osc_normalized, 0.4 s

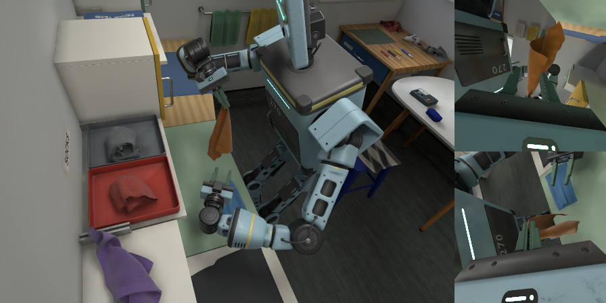R 334 -41 382, -37 57 -73, 84 -13 -52, 2. L 381 108 181, -53 -84 -3, 84 -53 0, 40. Base. Camera 657 667 1012, -30 -59 -75, -93 35 10

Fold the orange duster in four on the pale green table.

[-0.070, 0.069, -0.006, -0.014, 0.005, 0.217, 1.00, -0.013, -0.023, -0.006, -0.002, 0.003, -0.188, 0.27, 0.000, 0.000, 0.000]
